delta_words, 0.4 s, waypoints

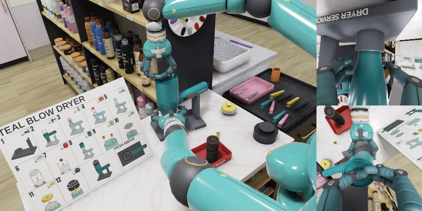R -35 488 800, -2 100 0, -99 -2 -13, 1, tips 0 -12 131, 12 -2 126, -12 14 132. L -10 649 814, -9 34 94, -100 -1 -9, 74, tips 0 46 145, 12 -45 147, -12 -45 147. Base. Camera 735, -5 60 80, 100 8 0

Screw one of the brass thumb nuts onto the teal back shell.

R right 3 down 2 away 2 tipaway 1 ccw 32 open 15t500493499i500513502m500505500 L down 1 tipaway 0 open 1t500500500i500500500m500500500 B500500500
